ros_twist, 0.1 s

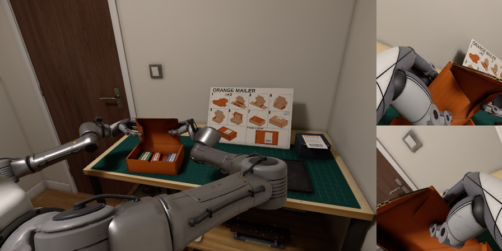R 778 -78 997, 1 95 -31, 99 2 10, 5, tips 17 41 132, 25 61 134, 6 62 134, -11 64 130. L 759 62 997, 11 -94 -31, -99 -8 -10, 31, tips 14 -21 134, 25 -68 135, 6 -68 135, -11 -67 132. Base. Camera -43 -444 1419, 86 30 -41, 29 -95 -7

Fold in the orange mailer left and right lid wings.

right_twist: {linear: {x: 0.000, y: 0.000, z: 0.000}, angular: {x: 0.00, y: 0.00, z: 0.00}}
right_gripper: {position: 0.000}
right_thumb: {thumb_x: 0.000, thumb_y: 0.021, thumb_z: -0.008}
right_index: {index_x: -0.009, index_y: -0.010, index_z: -0.009}
right_middle: {middle_x: 0.000, middle_y: -0.010, middle_z: 0.001}
right_ring: {ring_x: 0.000, ring_y: 0.000, ring_z: 0.000}
left_twist: {linear: {x: 0.013, y: -0.016, z: 0.000}, angular: {x: 0.00, y: 0.00, z: 0.00}}
left_gripper: {position: 0.026}
left_thumb: {thumb_x: 0.000, thumb_y: 0.000, thumb_z: 0.000}
left_index: {index_x: 0.000, index_y: 0.015, index_z: 0.000}
left_middle: {middle_x: 0.000, middle_y: 0.015, middle_z: 0.000}
left_ring: {ring_x: 0.000, ring_y: 0.000, ring_z: 0.000}
cmd_vel: {linear: {x: 0.000, y: 0.000}, angular: {z: 0.00}}
